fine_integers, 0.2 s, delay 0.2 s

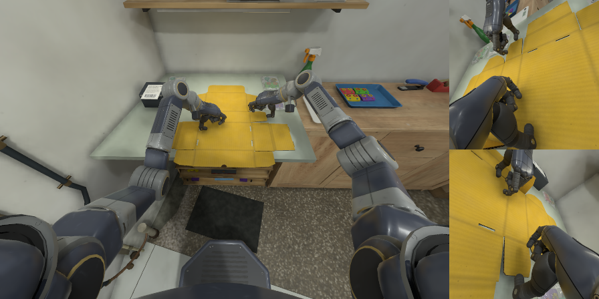R 682 -151 15, 17 7 -98, 34 93 12, 36, tips 14 11 110, 15 81 110, 6 44 75, -10 40 66, -21 39 60. L 607 62 2, 1 0 -100, -47 88 -1, 34, tips 15 -12 109, 15 -79 110, 6 -43 74, -10 -40 66, -21 -39 60. Base. Camera 105 0 506, 60 1 -80, 2 -100 0
68219,-15102,1466,5302,29361,1432,3577,1411,1138,11049,1511,8075,11050,613,4354,7468,-971,3980,6626,-2107,3909,5998,60716,6211,240,-7625,30400,-106,3403,1502,-1240,10927,1528,-7944,11046,614,-4343,7422,-1000,-3997,6644,-2128,-3931,5974,0,0,0

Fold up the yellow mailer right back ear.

68310,-13203,4189,5304,29375,1513,3119,1693,1630,10847,1489,8063,11121,647,4329,7429,-975,3971,6616,-2085,3911,6011,60608,6251,-972,-7643,30513,-41,3334,1601,-1346,11120,1446,-7993,11208,628,-4327,7459,-1022,-3996,6690,-2102,-3940,5970,0,8,3
